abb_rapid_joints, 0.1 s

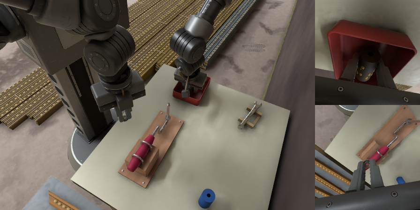R joints 135 15 -128 125 -47 23 -143, 425 -142 217, 0 0 -100, 39 92 0, 11. L joints 103 9 -130 115 -69 5 -68, 420 211 24, -7 33 -94, -98 -21 0, 34. Torso joints 714. Base. Camera 704 -339 682, -40 47 -79, 77 64 0
T_ROB_R: MoveAbsJ [135.2,15.3,-128.0,124.9,-47.0,23.2,-143.3], vmax, fine, tool0;
T_ROB_R: g_MoveTo 11.1;
T_ROB_L: MoveAbsJ [102.7,9.0,-130.1,114.8,-68.8,4.5,-68.1], vmax, fine, tool0;
T_ROB_L: g_MoveTo 34.0;
Set_torso [714.0];
Set_base [0.0,0.0,0.0];

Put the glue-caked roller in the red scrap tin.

T_ROB_R: MoveAbsJ [135.3,15.2,-128.0,124.6,-47.0,23.6,-143.5], vmax, fine, tool0;
T_ROB_R: g_MoveTo 0.0;
T_ROB_L: MoveAbsJ [102.3,8.9,-130.7,114.3,-68.2,4.0,-68.4], vmax, fine, tool0;
T_ROB_L: g_MoveTo 0.0;
Set_torso [712.2];
Set_base [0.1,0.0,0.0];
